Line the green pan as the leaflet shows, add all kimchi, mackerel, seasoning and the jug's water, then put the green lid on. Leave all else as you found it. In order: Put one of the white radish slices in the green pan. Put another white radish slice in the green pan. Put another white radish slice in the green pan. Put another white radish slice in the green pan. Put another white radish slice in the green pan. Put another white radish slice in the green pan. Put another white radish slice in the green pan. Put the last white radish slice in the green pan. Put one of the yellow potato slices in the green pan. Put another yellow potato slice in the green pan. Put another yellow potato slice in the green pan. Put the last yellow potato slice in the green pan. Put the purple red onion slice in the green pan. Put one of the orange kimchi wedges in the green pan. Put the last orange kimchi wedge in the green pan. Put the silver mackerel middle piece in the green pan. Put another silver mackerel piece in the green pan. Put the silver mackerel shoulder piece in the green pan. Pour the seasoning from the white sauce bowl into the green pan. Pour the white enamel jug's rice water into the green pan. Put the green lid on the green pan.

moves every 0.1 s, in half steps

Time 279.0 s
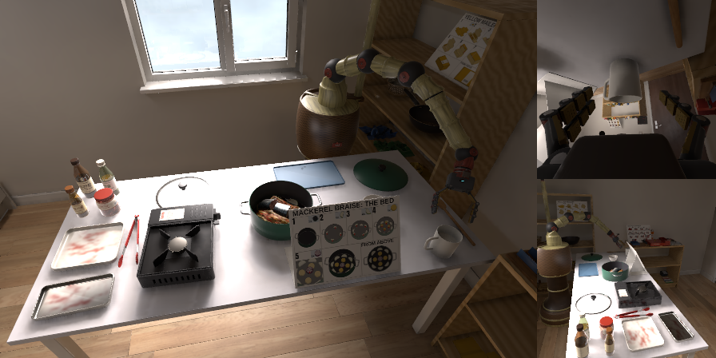C539 R689725460468563430591500458121e659620578

hold
hold
hold
hold
hold
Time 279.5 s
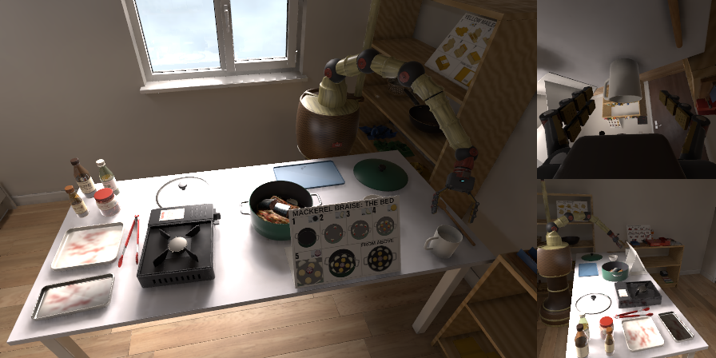C539 R689725460468563430591500458121e659620578

hold
hold
hold
hold
hold
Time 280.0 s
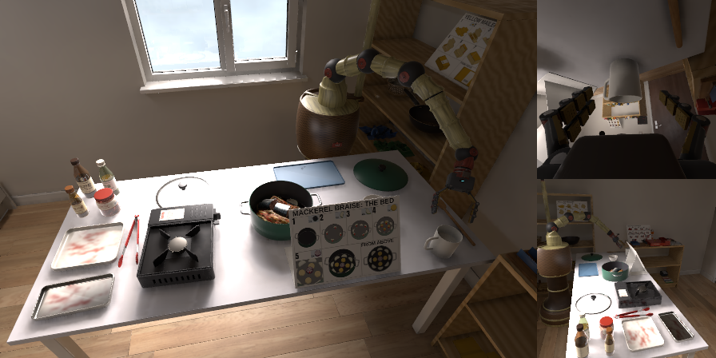C539 R689725460468563430591500458121e659620578

hold
hold
hold
hold
hold
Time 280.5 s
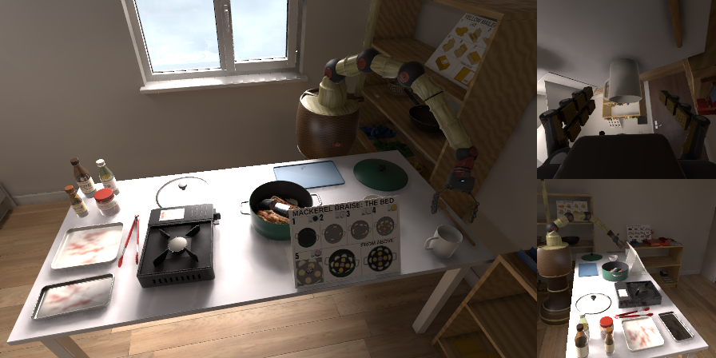C539 R689725460468563430591500458121e659620578

hold
hold
hold
hold
hold
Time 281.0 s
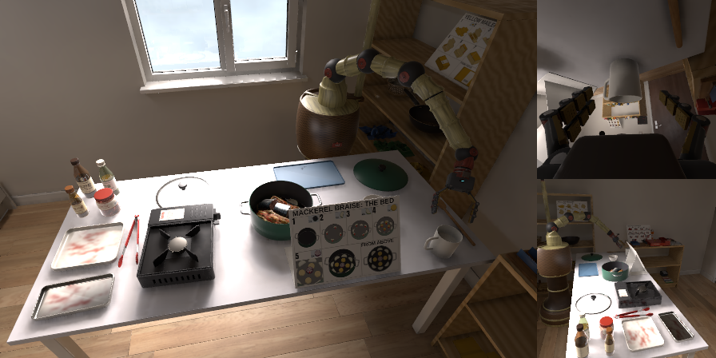C539 R689725460468563430591500458121e659620578

hold
hold
hold
hold
hold
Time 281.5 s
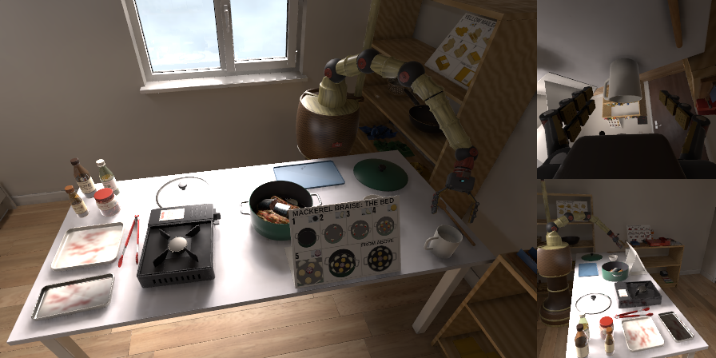C539 R689725460468563430591500458121e659620578

hold
hold
hold
hold
hold
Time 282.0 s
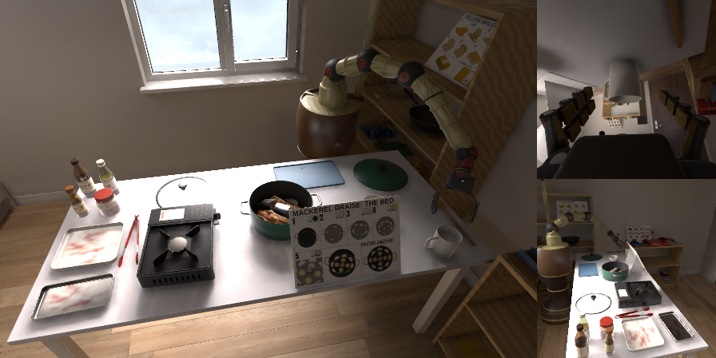C539 R689725460468563430591500458121e659620578

hold
hold
hold
hold
hold
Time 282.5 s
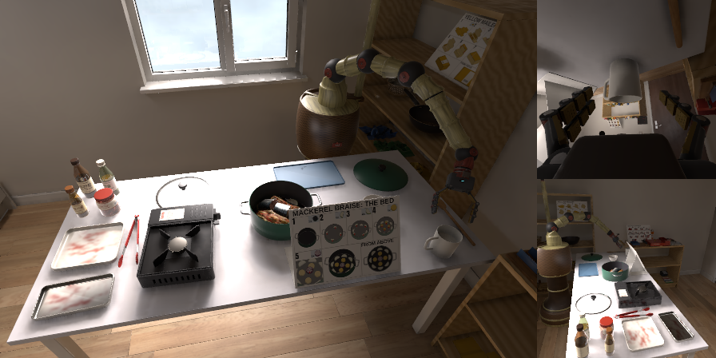C539 R689725460468563430591500458121e659620578

R494500497
R489506488
R481516476
R476524467
R473532460
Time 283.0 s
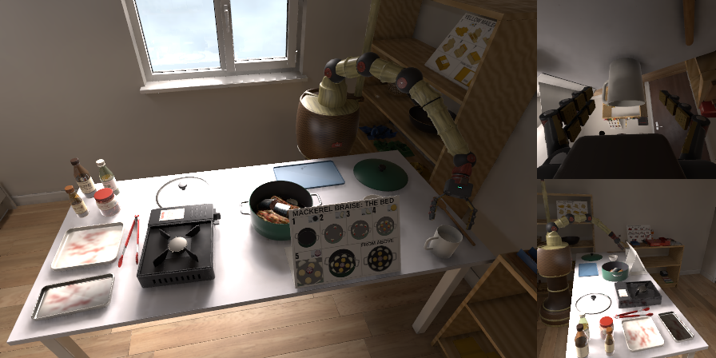C539 R686730453467563430591500458121e658625575

R473534457
R474532459
R475528465
R481520472
R484516479
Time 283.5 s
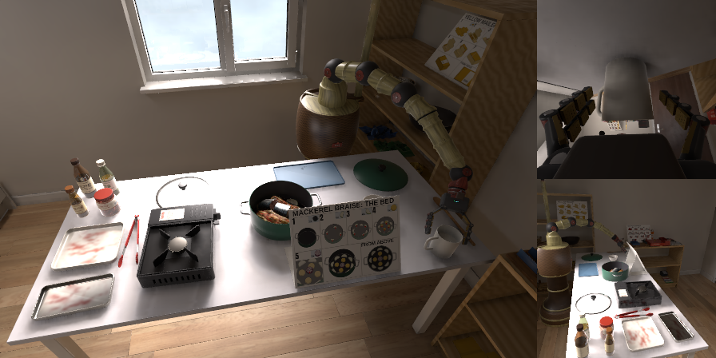C539 R680739443467563430591500458121e654639569

R490510485
R492504493
R496498500
hold
hold
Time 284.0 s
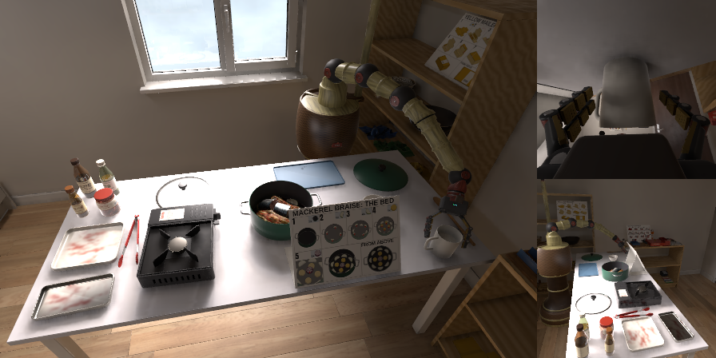C539 R679740441468563430591500458121e653643568

R497496504500500500460
R497496504500500500460
R497496504500500500460
hold
R496494502500500500461
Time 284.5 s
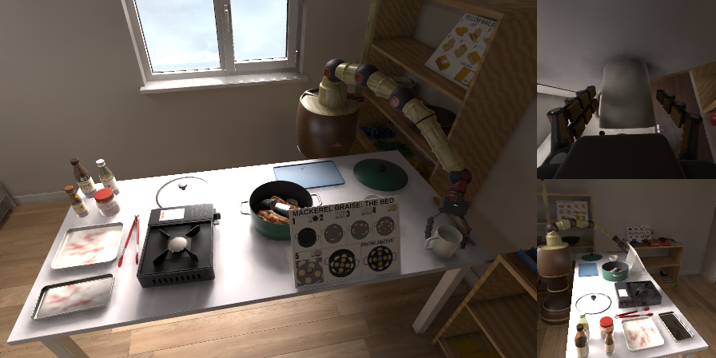C539 R679741441467563430591500458109e653644568

hold
hold
R496494505
hold
hold
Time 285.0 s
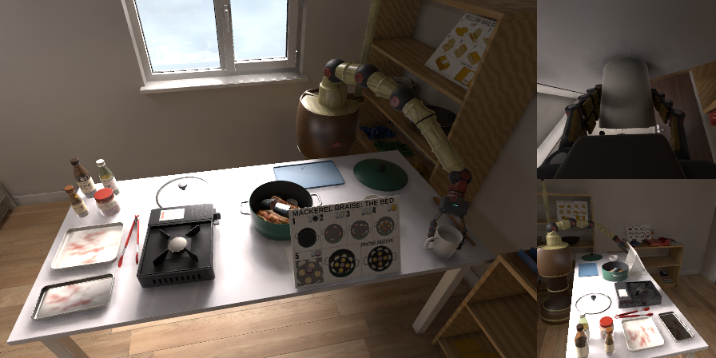C539 R679740441467563430591500458087e653644568

hold
R496494505497500499490
hold
R497494504500500500500
hold
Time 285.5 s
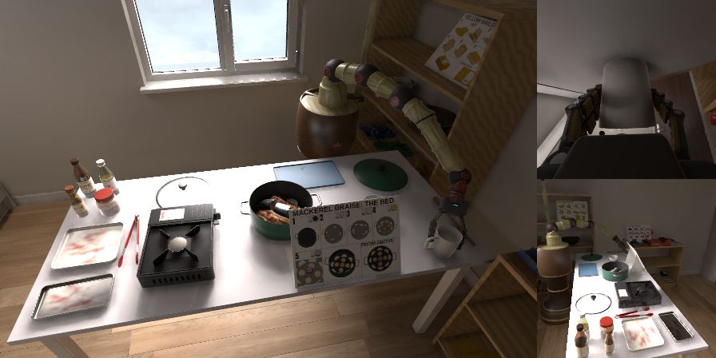C539 R679740441467563430591500458087e653643568

hold
hold
hold
hold
hold
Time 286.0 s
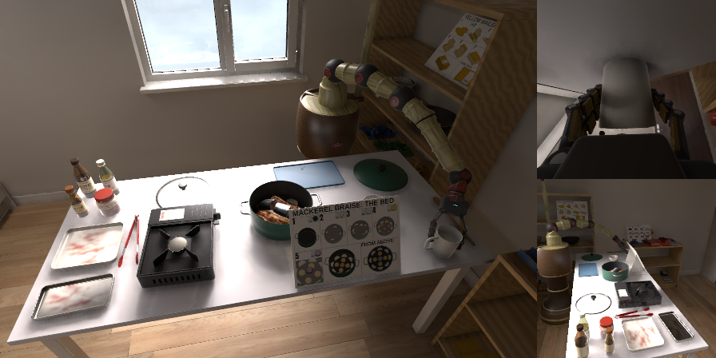C539 R679740441467563430591500458087e653644568

hold
R496492505
hold
hold
R497492504
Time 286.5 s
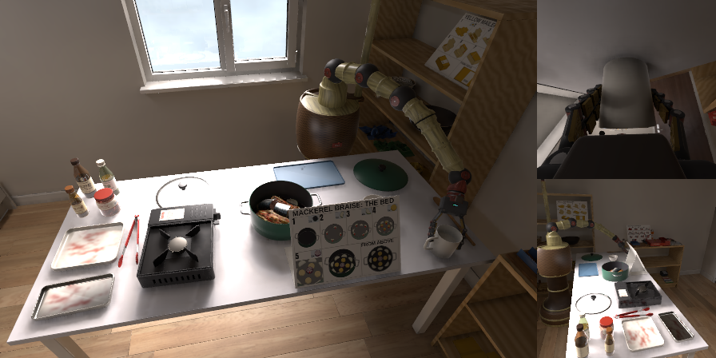C539 R679740441467563430591500458087e653643568

hold
hold
hold
hold
hold
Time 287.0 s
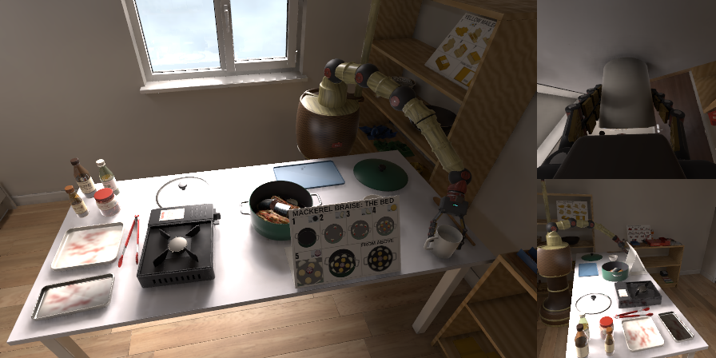C539 R679740441467563430591500458087e653643568

R498486505
R497478506
R493466513497504499500
R486458521498506501500
R475452538500512500500
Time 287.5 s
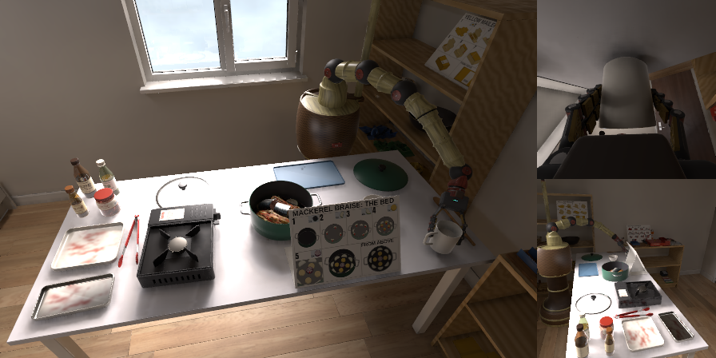C539 R678736443466562430590500456087e653637569

R461456554500520500500
R449462567500524500500
R443466572500528500500
R439466570501528502500
R437468569503528501500
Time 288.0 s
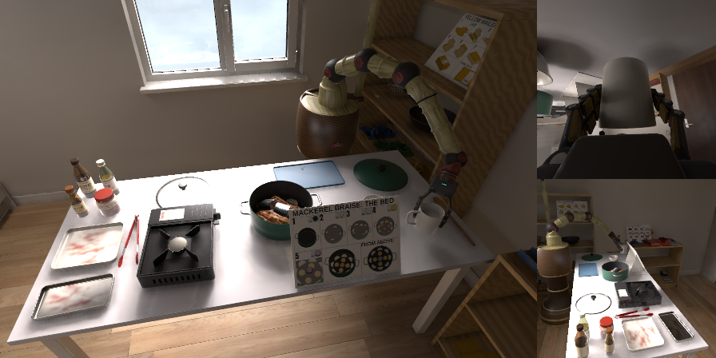C539 R664726461451563439578499437087e652619574

R436468567502528499500
R432468564501528502500
R428470562501530502500
R428476560501528502500
R424478557500528500500
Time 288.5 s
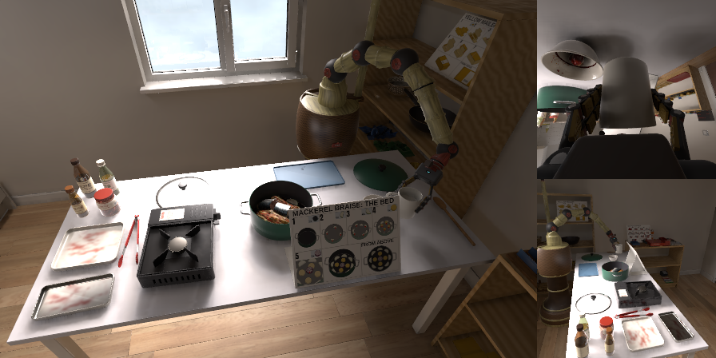C539 R648720476439563452562499421087e648606578

R420480555501528502500
R418480551501528502500
R417482548501528502500
R415482544500528500500
R412482539500528500500
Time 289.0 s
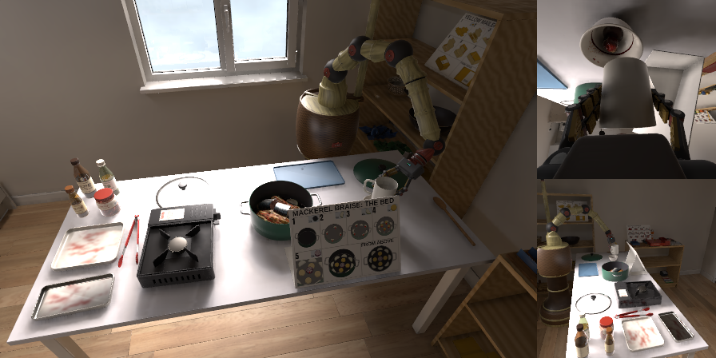C539 R627716489429563468540499408087e640598578

R409480534501528502500
R409482529501528502500
R409482525500528500500
R408482523500526500500
R408482518501526502500
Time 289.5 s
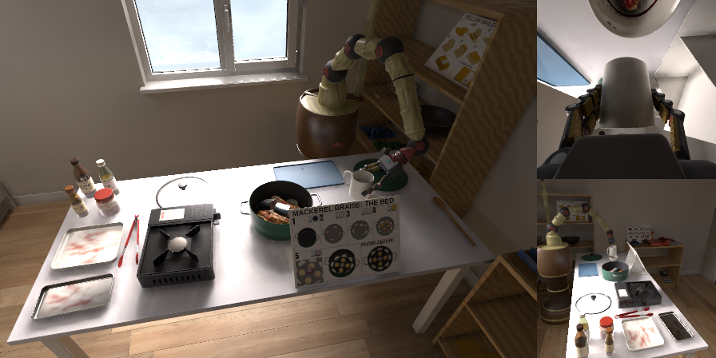C539 R601712497423563489514499401087e629594576

R407482512501526502500
R409482507500526500500
R410482504500526500500
R410482500500526500500
R408484496500526500500
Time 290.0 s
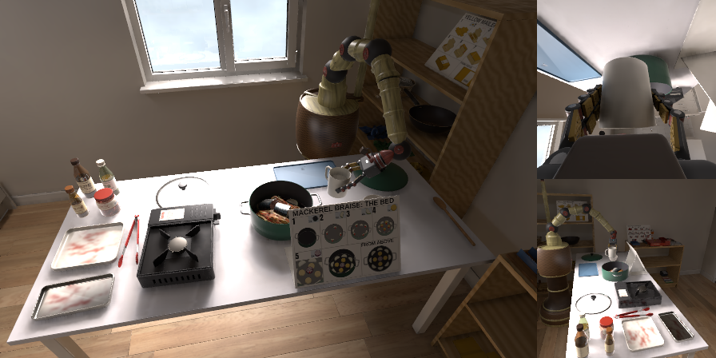C539 R576708498423563509489500401087e615594571

R409488493499526498500
R410490488499524494500
R412492482498524488500
R413492480497526481500
R419492479494524476500
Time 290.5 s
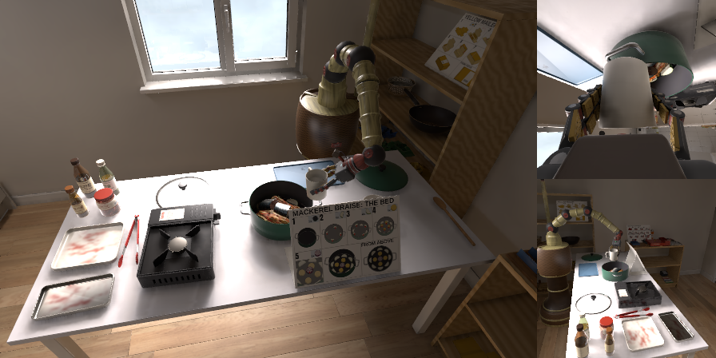C539 R552708493436572526465502406087e598599565

R426492480493520477500
R447490485493516483500
R469492492497510490500
R489492497498504496500
hold
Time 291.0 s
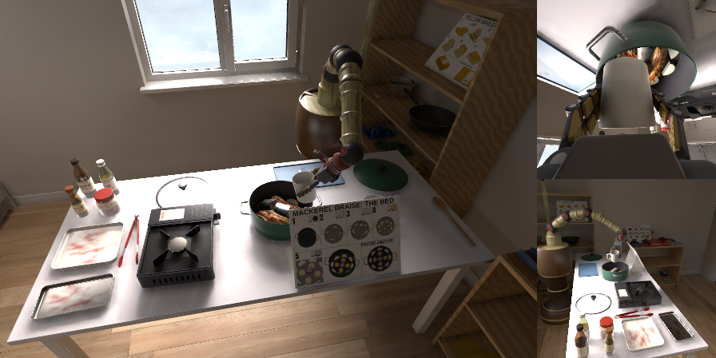C539 R542708490448580530455504411087e586602563

hold
R502492504500500500500
hold
hold
hold
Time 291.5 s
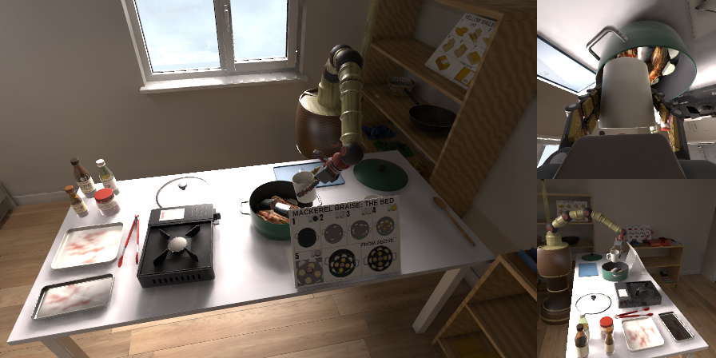C539 R542708490448580530455504411087e586602563

hold
hold
hold
hold
hold
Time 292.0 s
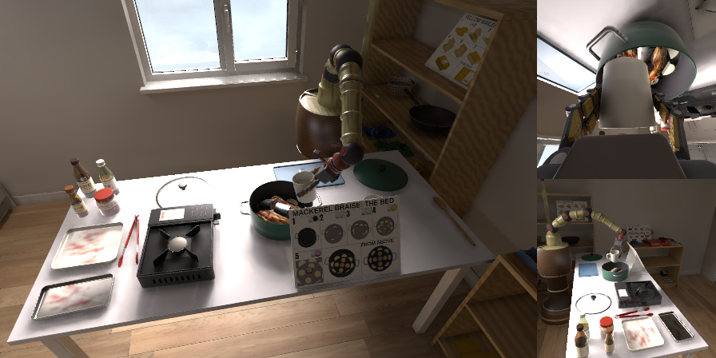C539 R542708490448580530455504411087e586602563

hold
hold
hold
hold
hold
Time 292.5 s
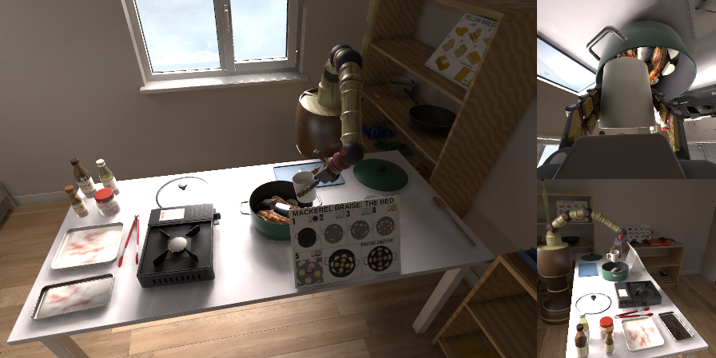C539 R542708490448580530455504411087e586602563

hold
hold
hold
hold
R502492504500500496500
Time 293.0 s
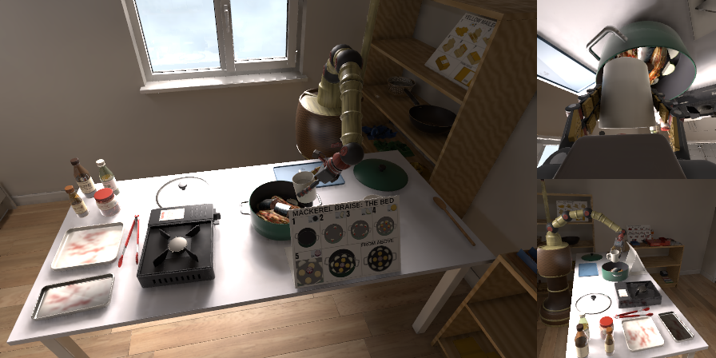C539 R542708490449580530455504411087e586602563

R504492503499500489500
R504490503495500482500
R505490504492500475500
R505490504492500471500
R504490503492500471500
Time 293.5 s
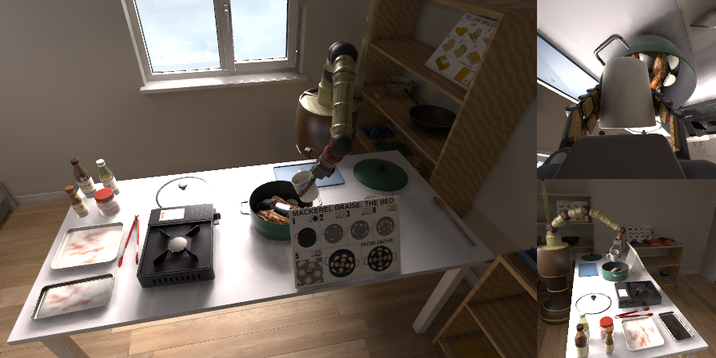C539 R543707490467591525457509410087e581597566

R504490500492500471500
R503490501492500472500
R502492504493500477500
R502492504493500479500
R502492504494500480500
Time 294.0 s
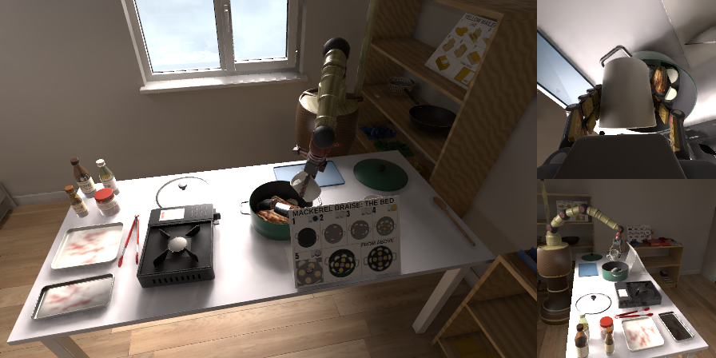C539 R543706490488598518459512410087e573593570

R501492502494500480500
R499494503494500480500
R497494504494500480500
R498496505494500480500
R498496505493500481500
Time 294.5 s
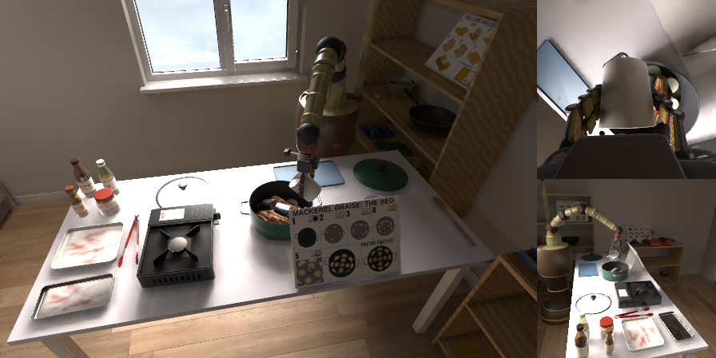C539 R542707490507599513462515409087e567592572

R500496504493500481500
R497496504494502480500
R497498504495500482500
R496498505495500482500
R497496504494500480500
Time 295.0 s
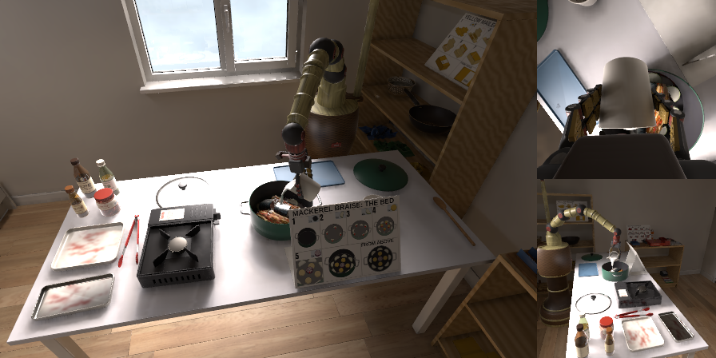C539 R541708490524597508464516408087e560594574

R496498505494500480500
R495500507494500480500
R495502507494500480500
R496500505494500480500
R496500505495500482500
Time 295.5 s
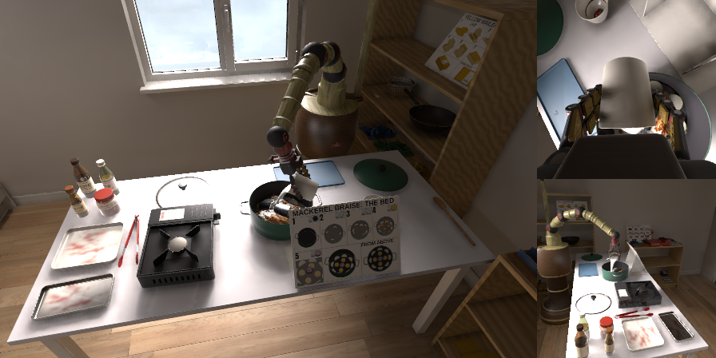C539 R540709491540592503467517407087e553598574

R494500505493500483500
R494500505493500481500
R492498506494502480500
R492500506494502480500
R492498506493500479500
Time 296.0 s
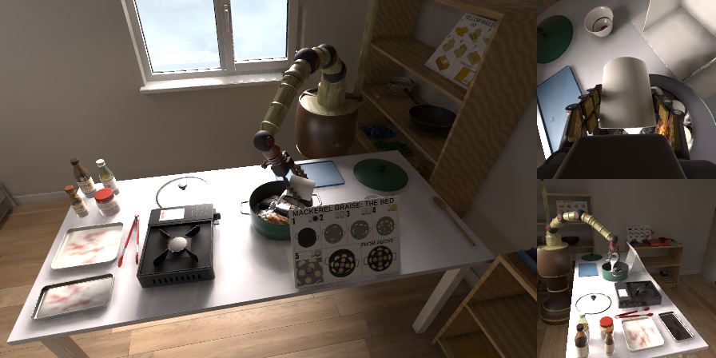C539 R537710491557582497470518406087e545604575

R492494506493500477500
R488490506492500475500
R487488509492500471500
R487488509492500471500
R486488507492500471500
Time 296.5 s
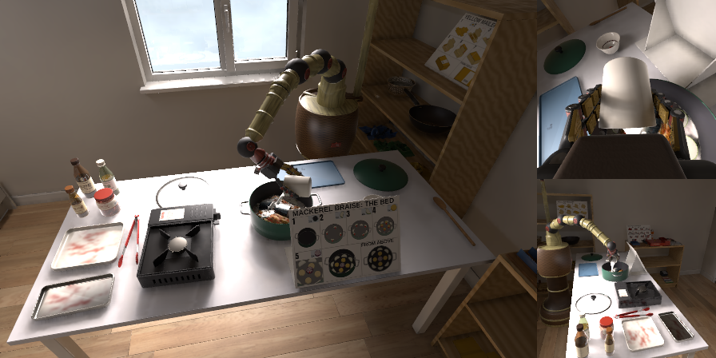C539 R533708492576565492475518405087e536615576

R488486506492500472500
R490490507492500475500
R493490508493500481500
R497492506496500488500
R500494504499500494500
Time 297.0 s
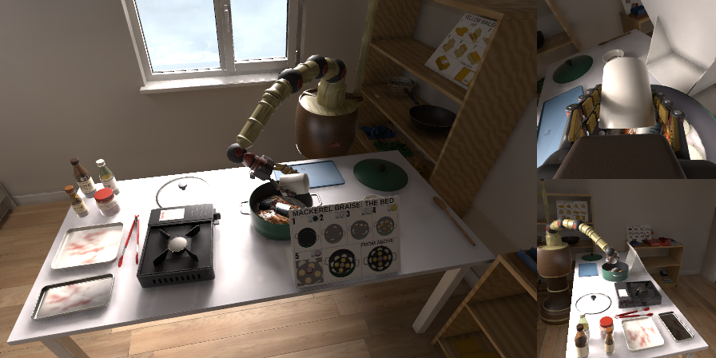C539 R531707493586550489478516404087e529626577

hold
hold
hold
hold
hold
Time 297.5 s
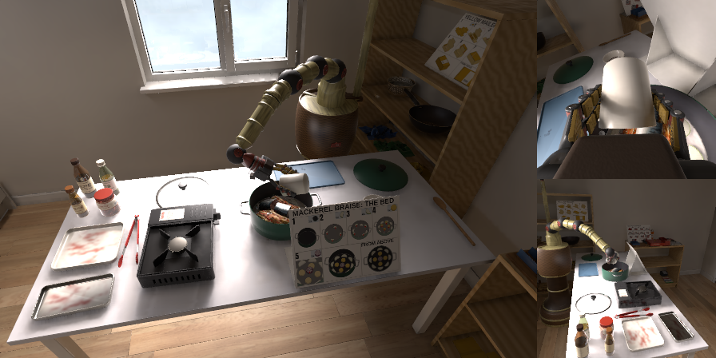C539 R531707493586550489478517404087e529627577

hold
R505496502
R508496503
hold
hold
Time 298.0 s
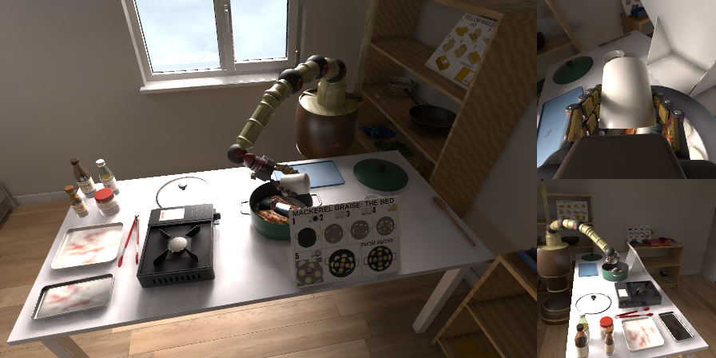C539 R531707493586550489478517404087e529626577

hold
hold
hold
hold
hold
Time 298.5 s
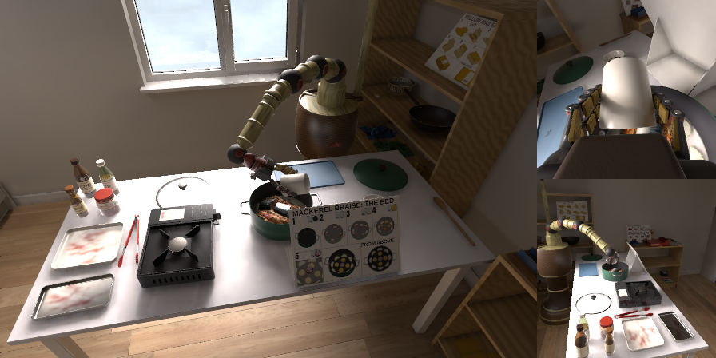C539 R531707493586550489478517404087e529626577

hold
hold
R505496502502502508500
R509500500505502518500
R519502497508500532500
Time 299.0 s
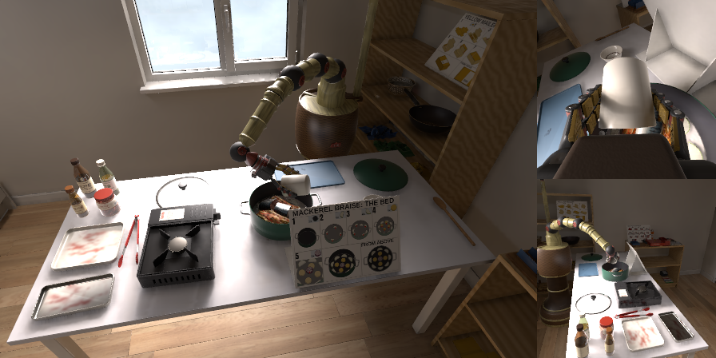C539 R532708493581557489476517405087e531622577

R525506496512500545500
R527502495514500553500
R527498495516500557500
R525490496518500556500
R522484495518498556500
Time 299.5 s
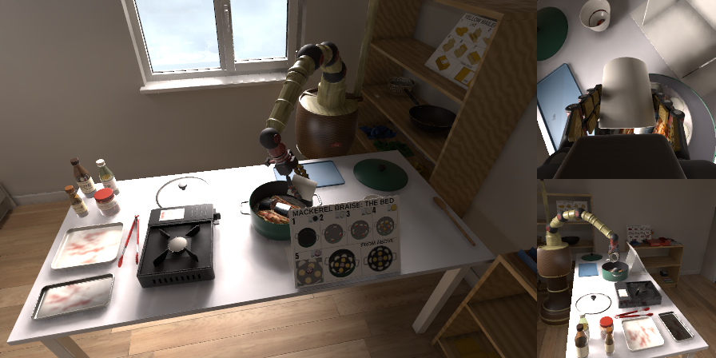C539 R539709491544590500467516407087e548600575

R518480495518498556500
R519480497516500557500
R518482500516500557500
R520486503516498557500
R533492508516492557500
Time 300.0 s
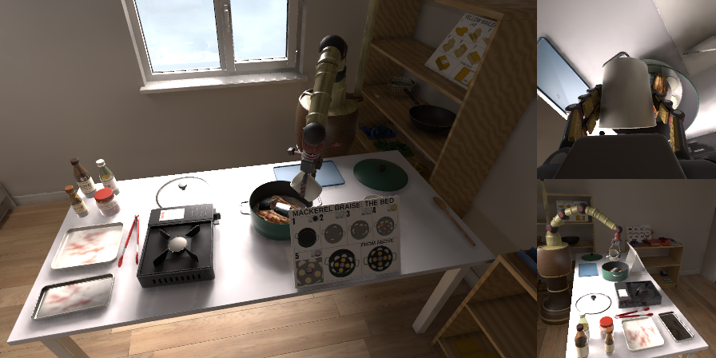C539 R544707490494599515461511409087e569591572

R555496514514486558500
R577500523512478559500
R593500531511474560500
R598500528506472560500
R596502525504470556500
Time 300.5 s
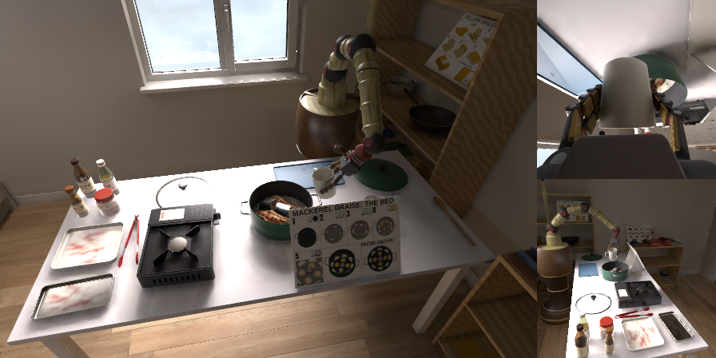C539 R566708496440579515479502402087e598590571

R596504520502470546500
R599508514500470534500
R605510507499470521500
R608512500500470509500
R610514495501468502500
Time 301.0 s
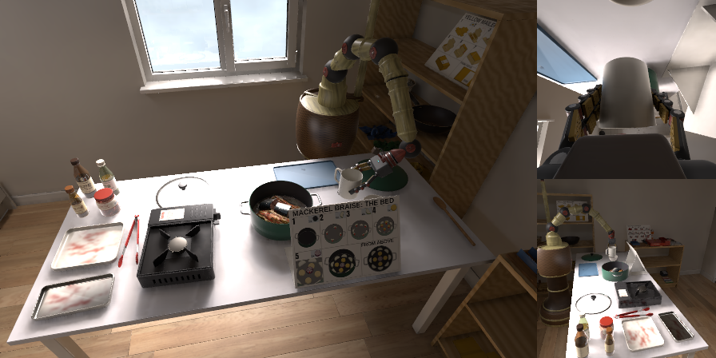C539 R595711498422563494507500400087e623594574

R610514490499468498500
R608512482499468498500
R608512473501468497500
R606514465502466499500
R605514459500466500500
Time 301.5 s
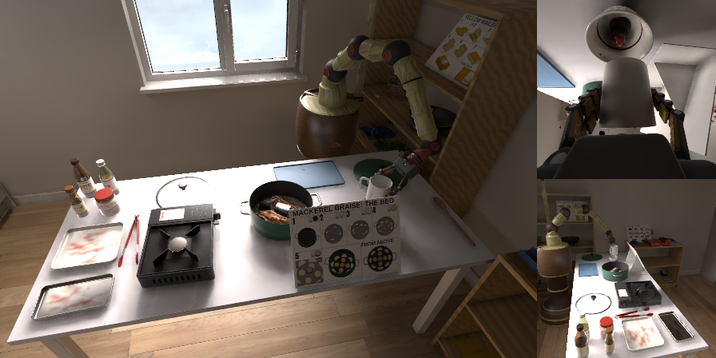C539 R625716491428563472537501407087e638598578

R604514453499466498500
R602514445499466498500
R595512440499466498500
R589514433499464498500
R585518429499464498500
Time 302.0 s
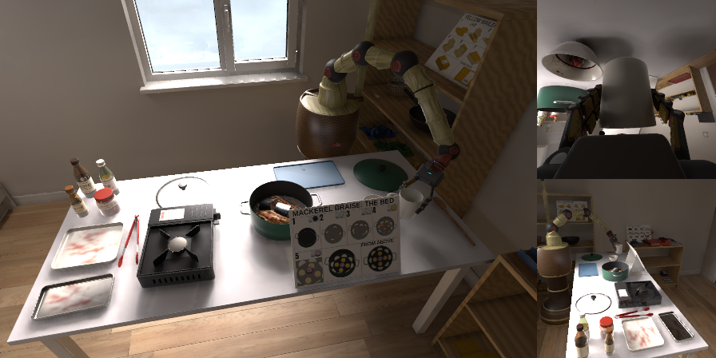C539 R652721474440563451564501423087e649608577

R580522425497466499500
R576526420497466499500
R572528418499464498500
R561524426499468498500
R549520434498472496500
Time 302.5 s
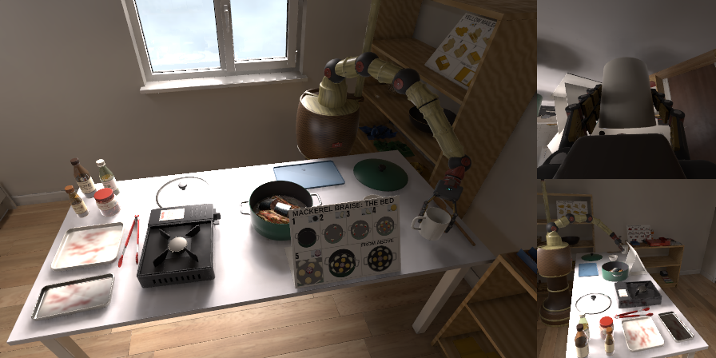C539 R670729455455563437582501443087e654625572

R539514444498476496500
R529510451497480499500
R523512461497484499500
R517518471499488498500
R509522482
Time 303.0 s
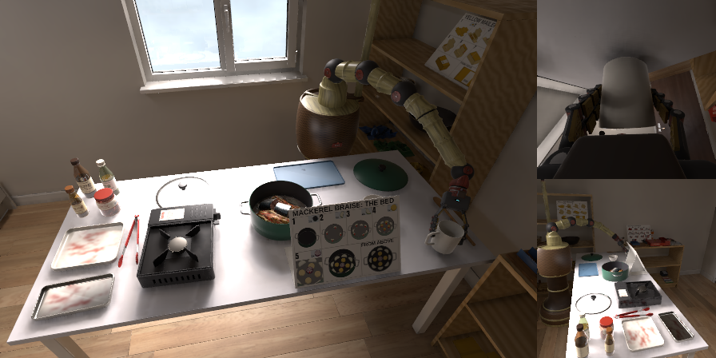C539 R680736442467564430591500457087e654638569

R501522493
R496516500497498499500
R495508503498498501528
R495500503
hold
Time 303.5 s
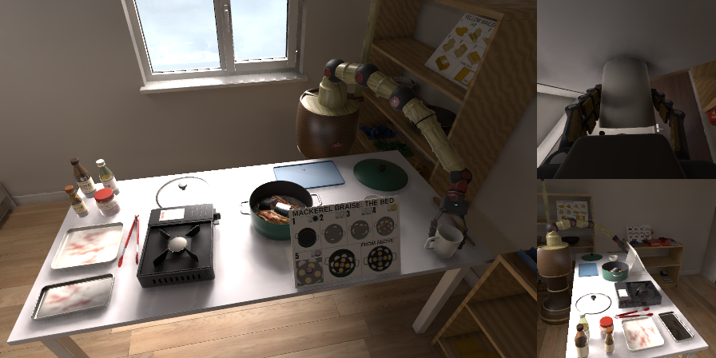C539 R680740441468563429591500458089e654644569

hold
hold
hold
hold
hold
